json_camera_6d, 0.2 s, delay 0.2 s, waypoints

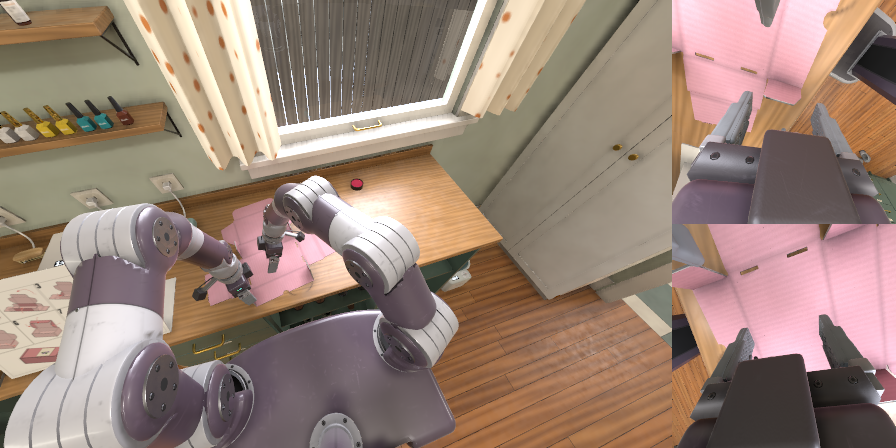R -236 123 846, -28 66 69, -34 -74 58, 86. L -283 203 743, 1 57 82, 56 68 -48, 78. Base. Camera 813, 0 -58 -81
{"right": {"position": [-0.236, 0.123, 0.846], "rotation": [-0.898, 0.071, -0.434, -0.337, -0.745, 0.576], "gripper": 0.086}, "left": {"position": [-0.283, 0.203, 0.743], "rotation": [0.832, -0.461, 0.311, 0.555, 0.677, -0.482], "gripper": 0.078}, "base": [0.000, 0.000, 0.000]}

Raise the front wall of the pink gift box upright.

{"right": {"position": [-0.252, 0.134, 0.862], "rotation": [-0.857, 0.128, -0.499, -0.421, -0.732, 0.536], "gripper": 0.086}, "left": {"position": [-0.284, 0.217, 0.764], "rotation": [0.887, -0.376, 0.269, 0.462, 0.727, -0.508], "gripper": 0.078}, "base": [0.000, -0.001, 0.000]}
